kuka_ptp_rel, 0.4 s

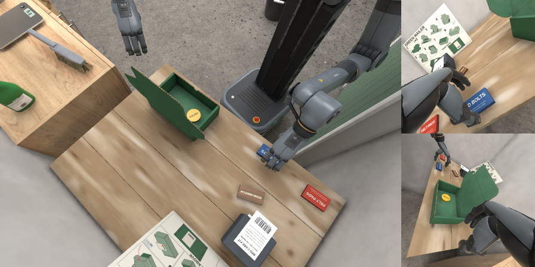R joints 64 74 -67 100 105 -49 -32, 611 -218 208, 5 -4 -100, 44 90 -1, 40, tips 17 19 123, 26 75 125, 6 75 125, -15 75 121. L joints -11 17 -2 118 6 -70 17, 484 336 56, -1 0 -100, -99 -17 1, 68, tips 16 -5 124, 27 -89 125, 6 -89 124, -16 -90 121. Torso joints 710. Base. Camera 783 318 754, -20 -27 -94, -76 65 -2

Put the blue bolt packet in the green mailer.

R: PTP_REL {A1 -0.01, A2 0.06, A3 0.00, A4 0.08, A5 -0.01, A6 0.03, A7 0.03}
R: GRIP(39.6)
L: PTP_REL {A1 -0.78, A2 -0.90, A3 -0.98, A4 -4.08, A5 -1.28, A6 4.85, A7 0.02}
L: GRIP(68.7)
